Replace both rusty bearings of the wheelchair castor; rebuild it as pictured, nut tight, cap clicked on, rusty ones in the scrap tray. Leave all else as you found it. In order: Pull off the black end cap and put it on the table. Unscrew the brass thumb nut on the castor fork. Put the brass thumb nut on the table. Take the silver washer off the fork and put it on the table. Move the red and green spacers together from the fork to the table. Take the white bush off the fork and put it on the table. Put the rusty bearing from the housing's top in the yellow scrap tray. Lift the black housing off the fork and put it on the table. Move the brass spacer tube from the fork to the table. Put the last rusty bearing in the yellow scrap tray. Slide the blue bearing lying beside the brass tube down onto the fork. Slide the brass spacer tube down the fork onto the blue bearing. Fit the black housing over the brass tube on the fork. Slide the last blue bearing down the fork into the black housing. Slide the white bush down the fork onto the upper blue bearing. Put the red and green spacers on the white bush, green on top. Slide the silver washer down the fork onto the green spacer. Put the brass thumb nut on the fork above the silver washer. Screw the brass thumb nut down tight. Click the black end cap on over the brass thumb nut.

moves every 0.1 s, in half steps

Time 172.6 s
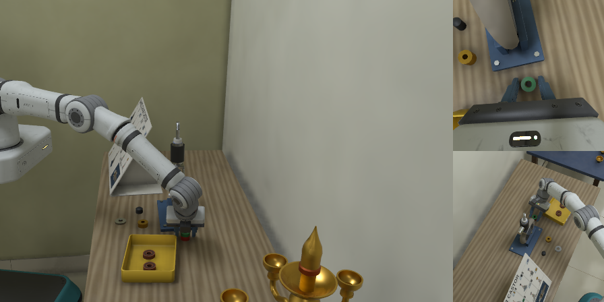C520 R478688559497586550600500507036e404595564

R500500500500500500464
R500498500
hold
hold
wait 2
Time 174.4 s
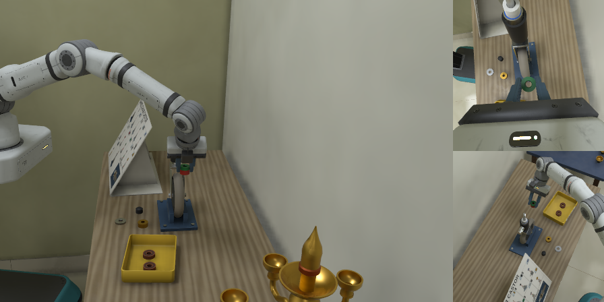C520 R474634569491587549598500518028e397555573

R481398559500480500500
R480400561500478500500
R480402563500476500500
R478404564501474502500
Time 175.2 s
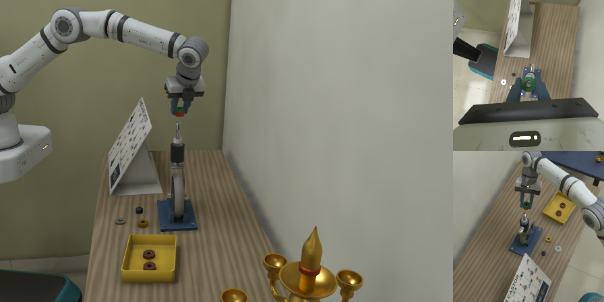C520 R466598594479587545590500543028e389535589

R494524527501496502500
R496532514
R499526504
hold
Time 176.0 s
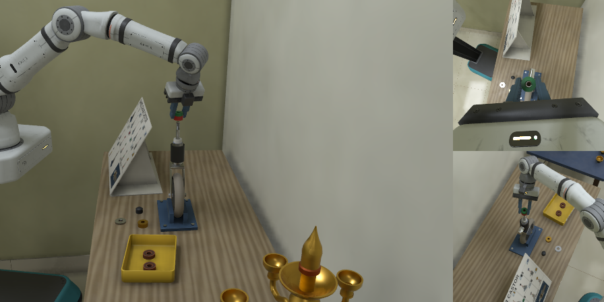C520 R465604598477587545590501545028e389535591

R500534500
R502544499
R500554500
R500560500
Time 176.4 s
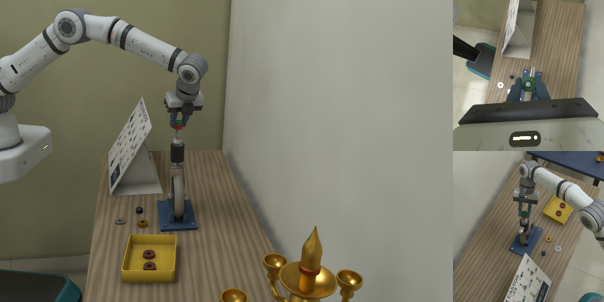C520 R465612598477587545590501545028e391537591

R500548500
R500530500
R499514498499500498500
R499506498499500498518
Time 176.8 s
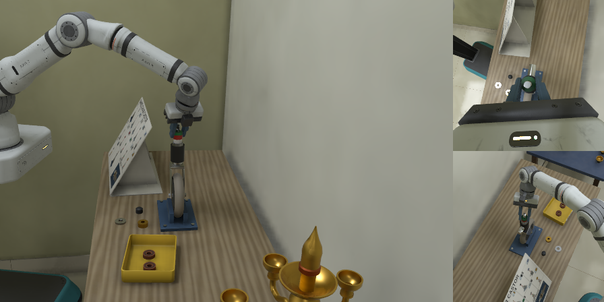C520 R465620598477587545590500545028e392539590

hold
R500500500500500500500
hold
hold
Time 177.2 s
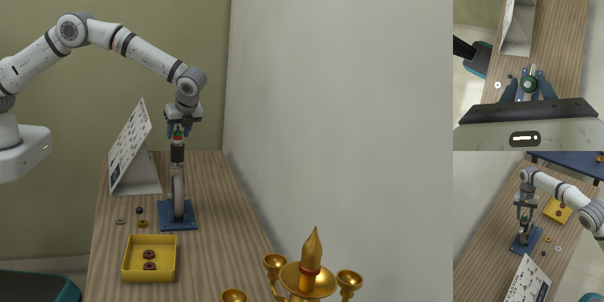C520 R465620598478587545590500545046e392539590

hold
R506486486
R513472469500500500506
R513466450
R507476441
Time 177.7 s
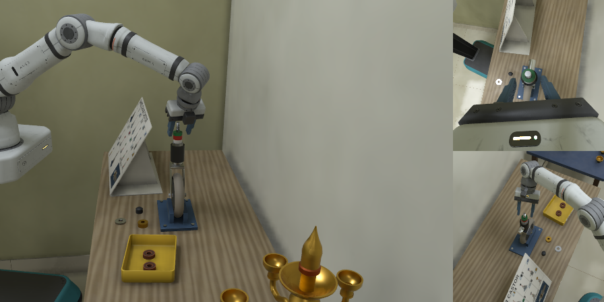C520 R467616594478587545590500545052e393541588

R485510440500494500500
R463548443500490500500
R445576452500490500500
R437588461500490500500
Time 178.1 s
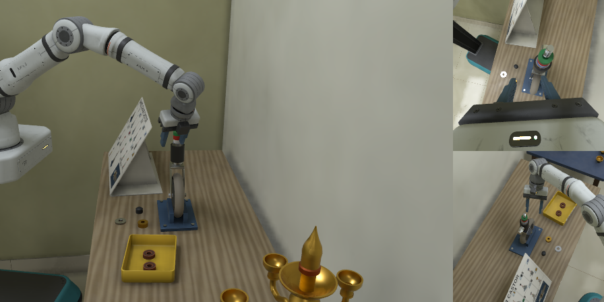C520 R462623581476587544587500549052e392541582

R431592474500490500500
R429594481498490501500
R429594487498488501500
R428592491500488500500
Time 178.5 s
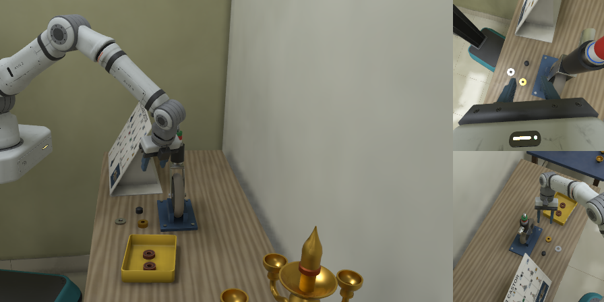C520 R447642577472587542583500555052e390540579

R428592498500488500500
R427592500498488501500
R426594505498486501500
R430596505500486500500
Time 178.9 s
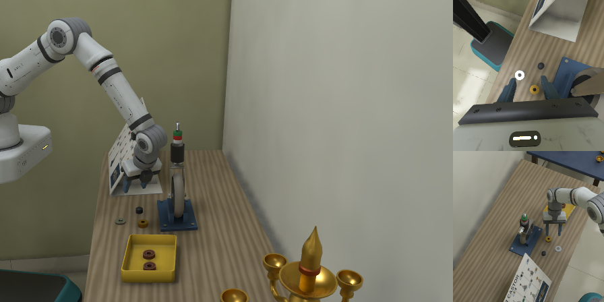C520 R432661577469587539578500563052e391543577

R439596505500490500500
R451592503
R470572503
R486550502
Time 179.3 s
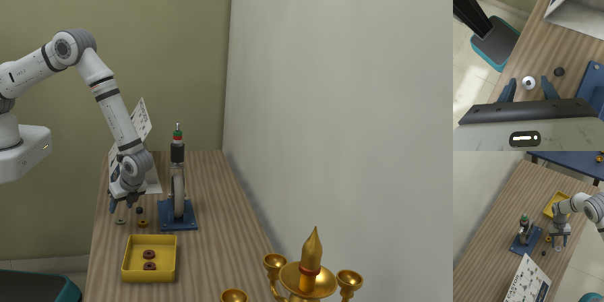C520 R422679577467586538575500566052e394550574

R496526501
R500512500
hold
hold
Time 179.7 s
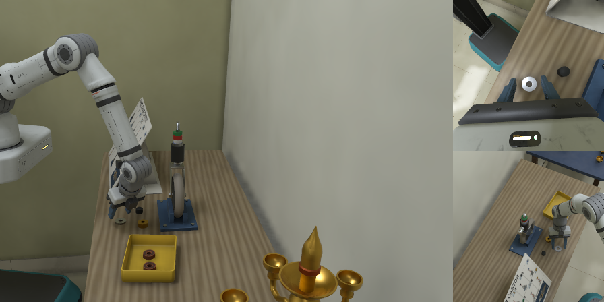C520 R421683578467587538575500566052e396553573

hold
R500510500
R500522500500498500500
R500526500
R502520499500500500460
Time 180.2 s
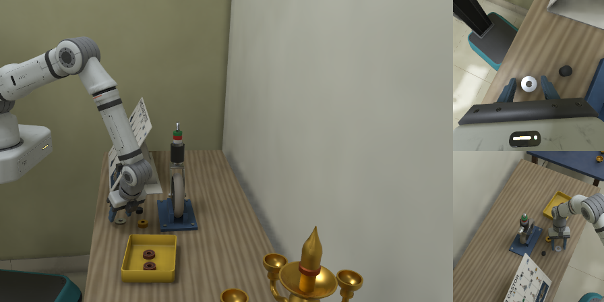C520 R421687578467586537575500567052e397555573

R500512500500500500460
R500506500499500498460
R500502500499500498460
R500500500500500500467
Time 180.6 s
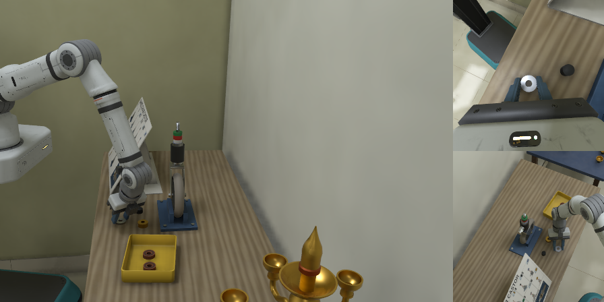C520 R422688578467587537575500566033e397556573

hold
hold
hold
hold
R500478500
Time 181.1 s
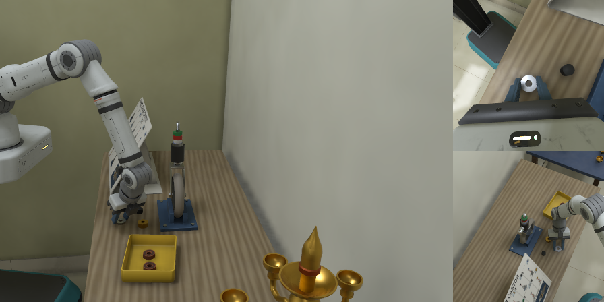C520 R422688578467587537575500566032e398557573

R503454501
R510422505
R518402511
R530390516500506500500
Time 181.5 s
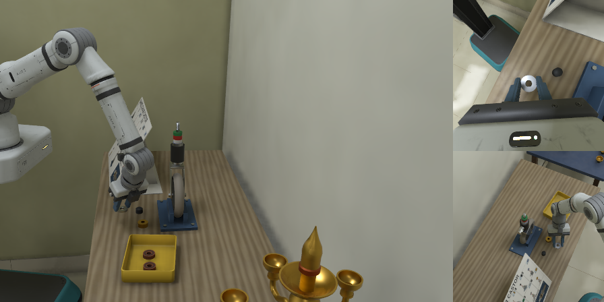C520 R424675579467587537575500566032e393547576

R537388518500510500500
R544390520500512500500
R547392521503510501500
R547394523503508501500
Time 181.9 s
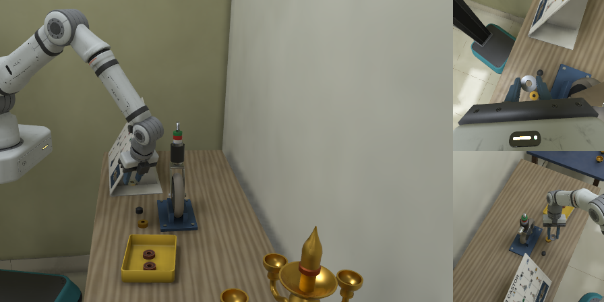C520 R432652583470587539579500561032e387536581

R547394523500508500500
R547394523500510500500
R547394523500510500500
R547394523502510499500
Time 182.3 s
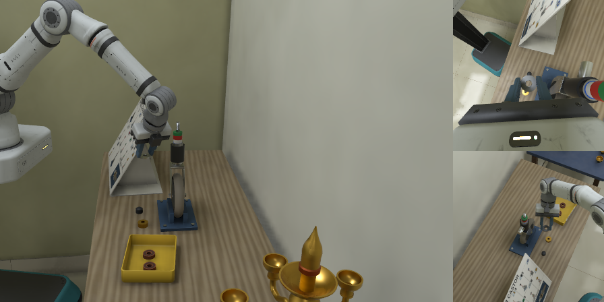C520 R442631587472587541583500556032e383530586

R549394522502510499500
R550396524502512499500
R554398525500514500500
R559406527500510500500
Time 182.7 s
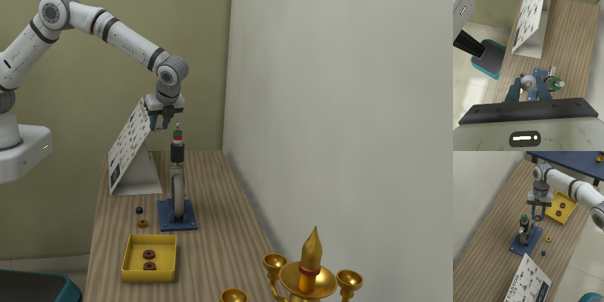C520 R452609592476587543587500548032e381527589

R559418527500506500500
R557456526502504499500
R547492523502504499500
R530524514
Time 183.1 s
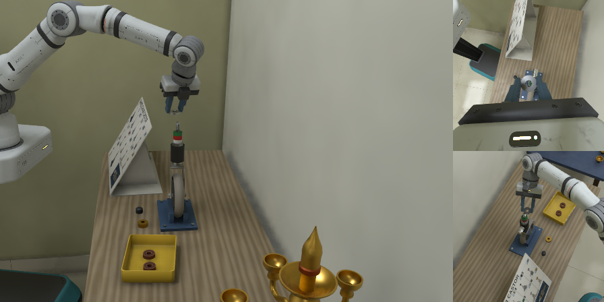C520 R464599597478587544589500545032e387533591

R515534508
R504526501
hold
hold
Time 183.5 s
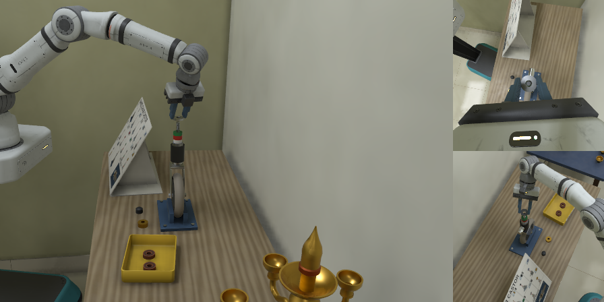C520 R466604598478587545589500545032e389535591

hold
R498510501
R498522501
R500536500
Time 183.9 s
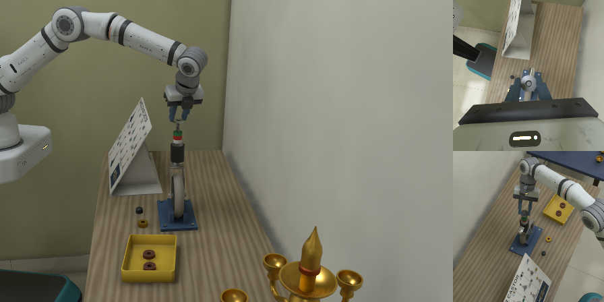C520 R465606598478587545589500545032e389535591

R500542500
R500540500
R500530500
R500514500
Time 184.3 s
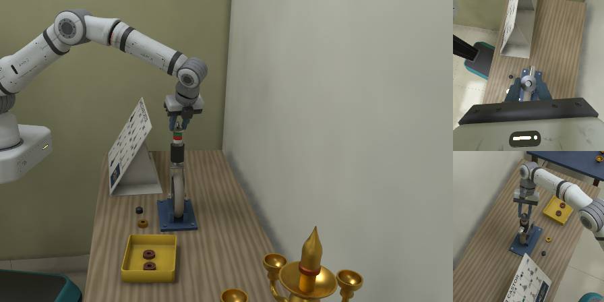C520 R466614598478587545589500545032e391537590

R500506500500500500520
hold
hold
hold
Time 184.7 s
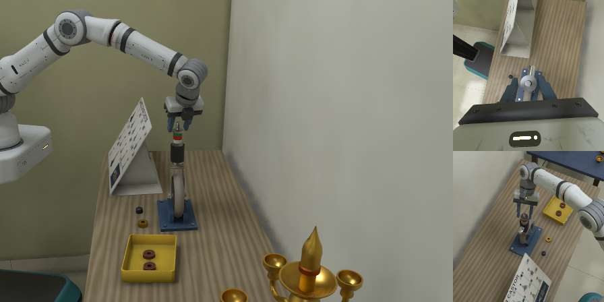C520 R466614598478587545589500545049e391538590

hold
hold
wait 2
R506484486
R511472469500500500497
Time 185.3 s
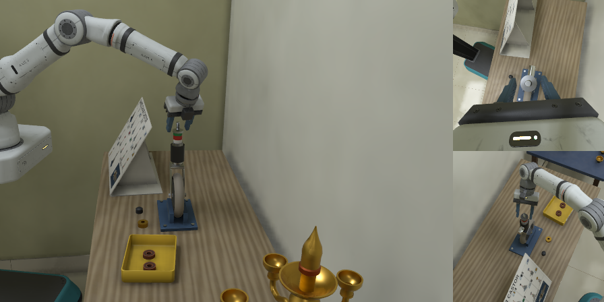C520 R466613597478587545589500545052e391538590

R511468450
R507476441500498500500
R496494447497488497500
R485512459495476491500
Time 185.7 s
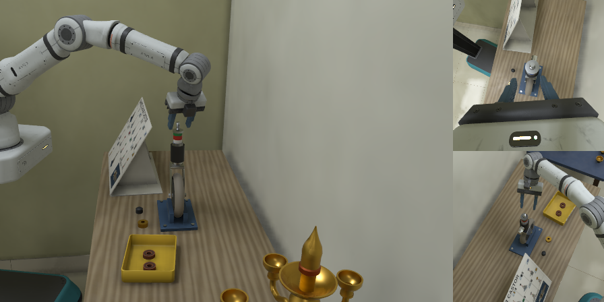C520 R467609586477587544588499548049e392541585

R474530464494468487500
R467542462493466485500
R463552462491464486500
R461558464491464486500
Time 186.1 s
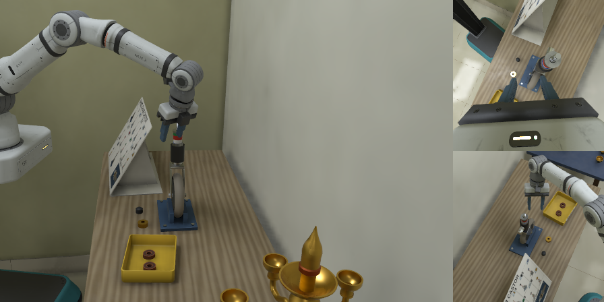C520 R461617579477591534574494567049e389537584

R462560468491464486500
R463562470491464486500
R465564475491464486500
R468566479493464485500
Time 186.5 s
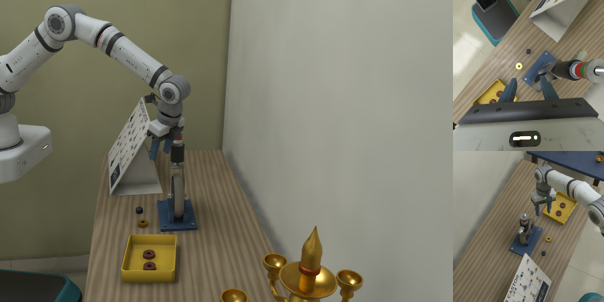C520 R454630573479595524554491584049e386534584

R469568482493464485500
R473566488491464486500
R477566493491466486500
R480568496491466486500
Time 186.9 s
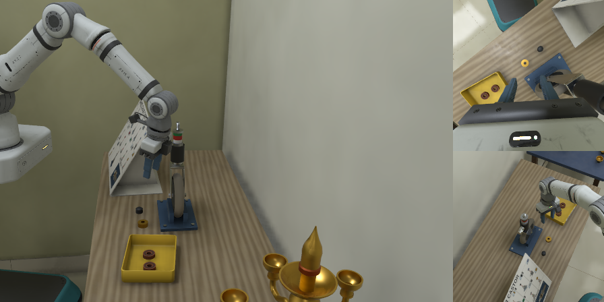C520 R448644570484598514530491595049e385532585

R481572500493464485500
R482572504493464485500
R483570505491464486500
R485568507491464486500
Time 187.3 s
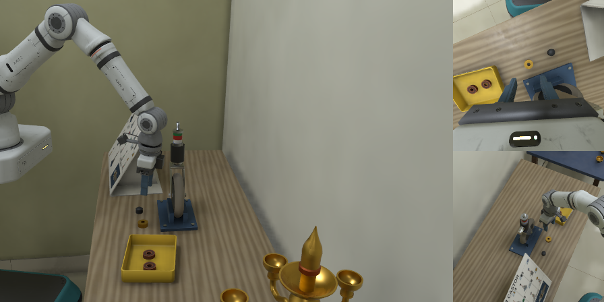C520 R444658570491599506504494600049e386534585

R490560507493464485500
R492556507494468487500
R492564507495476491500
R490578507496486495500
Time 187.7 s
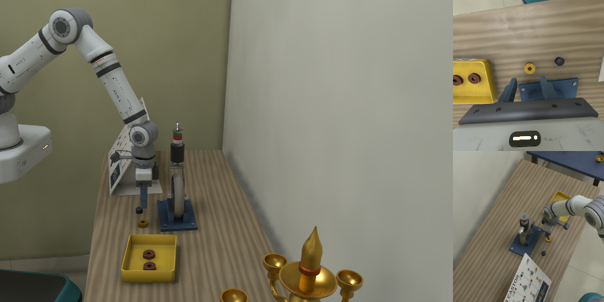C520 R443669572498600501483499599049e390537586

R493570504
R495550504
R498524501
R500510500
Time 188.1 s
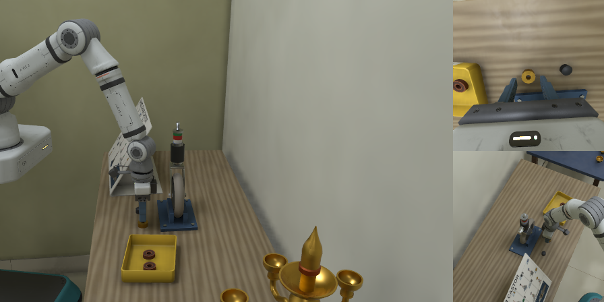C520 R441682573500600500479500598049e394544585

hold
hold
R500500500
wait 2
R500506500500494500500
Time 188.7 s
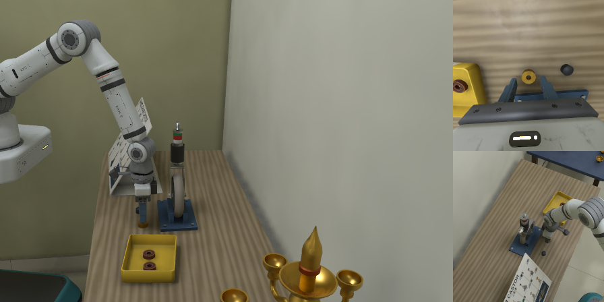C520 R441683573500600500479500598049e395544585

R498514501500486500500
R500524500500478500500
R500528500500474500500
R500524500500478500500
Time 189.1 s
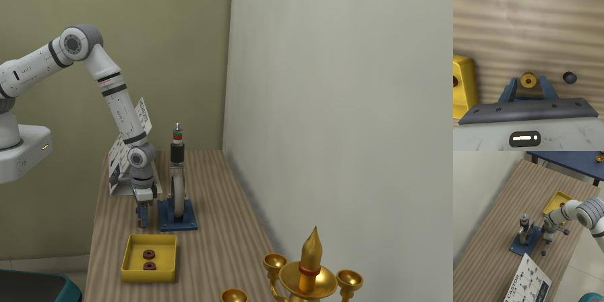C520 R441687573500600500466500594049e396547585

R500516500500484500460
R500508500499492498460
R500504500500496500460
R500502500500500500460
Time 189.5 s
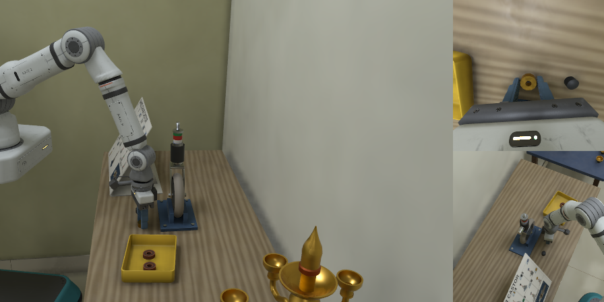C520 R442689573500600500459500591033e397549584

R500500500500500500463
hold
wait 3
R498478501
R498454501
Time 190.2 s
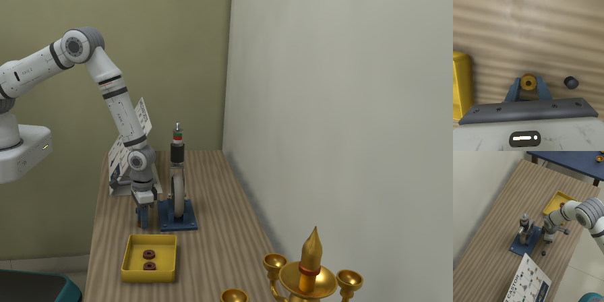C520 R441688573500600500459500591032e397548584

R500420500
R500400500
R503386503
R506384506
